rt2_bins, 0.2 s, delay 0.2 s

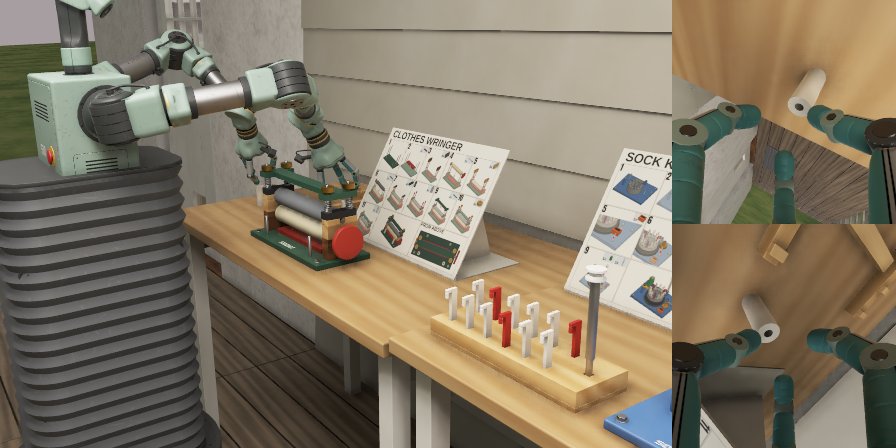R 664 -109 97, 47 0 -88, 88 2 47, 43, tips 0 -30 147, 26 15 147, -26 15 147. L 556 201 99, 33 33 -88, -63 -62 -47, 43, tips 0 30 146, 26 -15 147, -25 -14 147. Base. Camera -364 -1761 566, 50 82 -28, 85 -52 -3

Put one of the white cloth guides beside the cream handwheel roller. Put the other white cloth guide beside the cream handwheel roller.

0 128 127 115 128 128 128 178 128 128 128 128 128 128 128 128 128 128 128 115 128 128 128 178 128 128 128 128 128 128 128 128 128 128 128 128
